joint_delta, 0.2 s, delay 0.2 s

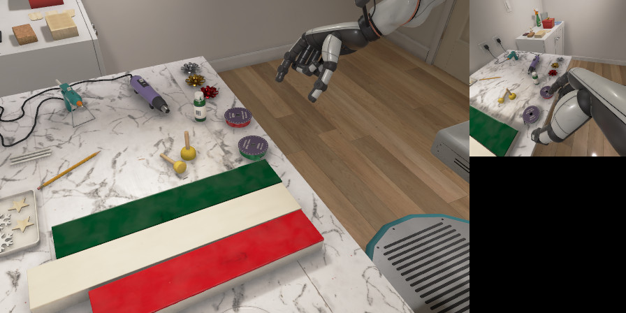R joints -50 0 132 59 1 -1, 385 480 185, -16 62 -77, 99 13 -10, 71, tips 21 3 177, 22 130 179, 9 62 105, -15 57 94, -31 56 85. Torso joints 427. Camera -333 972 702, 68 -31 -66, -41 -91 0

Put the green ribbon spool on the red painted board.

R489528489482475525501t499500500i500500500m500500500r500500500l500500500
